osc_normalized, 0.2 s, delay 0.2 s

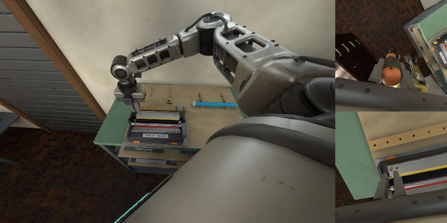R 459 -135 98, 0 0 -100, -64 -77 0, 13. L 336 250 370, 0 0 -100, 0 -100 0, 33. Base. Head -38 51. Camera 100 -46 502, 50 -38 -78, -61 -79 0

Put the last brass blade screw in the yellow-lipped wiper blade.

[-0.001, -0.004, 0.046, 0.000, 0.000, 0.000, 0.77, 0.000, 0.000, 0.000, 0.000, 0.000, 0.000, 0.99, 0.000, 0.000, 0.000, 0.000, 0.000]
